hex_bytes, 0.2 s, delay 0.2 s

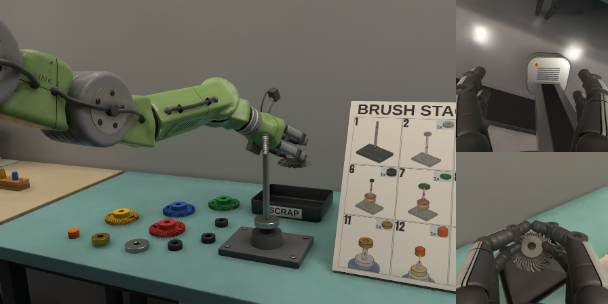R 146 219 949, 69 50 53, 61 -1 -79, 0, tips 18 -8 143, 18 7 142, -18 21 146, -18 -23 147. L -663 193 652, 0 100 0, 99 0 -11, 126, tips 18 74 147, 18 -74 147, -18 -74 147, -18 74 147. Base. Camera 360, -1 23 97, 100 4 0

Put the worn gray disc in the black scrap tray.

7FB7FE80680E7E47F9FFF800800800800800800800800800800800800800800800800800800000800800800800800800800800800800800800800800800
